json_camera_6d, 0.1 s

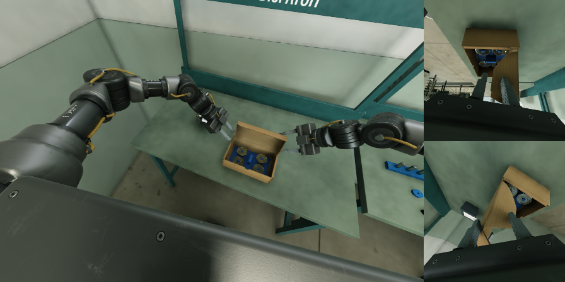R 302 6 649, -54 13 83, 13 99 -7, 61. L 83 -29 705, 64 62 46, 51 -79 34, 30. Base. Camera 728, 0 -57 -82
{"right": {"position": [0.302, 0.006, 0.649], "rotation": [0.834, -0.071, 0.546, 0.129, 0.989, -0.069], "gripper": 0.061}, "left": {"position": [0.083, -0.029, 0.705], "rotation": [-0.575, -0.016, 0.818, 0.511, -0.788, 0.343], "gripper": 0.030}, "base": [0.000, 0.000, 0.000]}

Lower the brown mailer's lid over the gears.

{"right": {"position": [0.292, 0.028, 0.645], "rotation": [0.861, -0.198, 0.468, 0.174, 0.980, 0.094], "gripper": 0.061}, "left": {"position": [0.074, -0.011, 0.709], "rotation": [-0.462, -0.249, 0.851, 0.624, -0.773, 0.112], "gripper": 0.030}, "base": [0.000, 0.000, 0.000]}
